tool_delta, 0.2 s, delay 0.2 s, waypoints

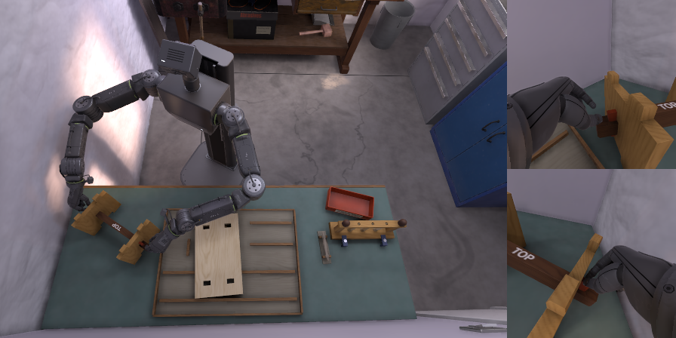R -654 1167 351, 30 94 -18, -51 0 -86, 0, tips 13 36 104, 14 45 105, 5 37 59, -8 34 53, -18 34 48. L -371 1154 202, -65 76 7, 35 22 91, 6, tips 13 -26 105, 13 -53 105, 5 -37 62, -9 -33 56, -18 -33 50. Base. Camera 1306, 4 90 43, 100 -5 0

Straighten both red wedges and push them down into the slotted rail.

R498500511500501501501t504529482i506471482m500500497r500500499l500499498 L500500500499499500501t500500500i500500500m500501499r500500500l500500499 B500500500
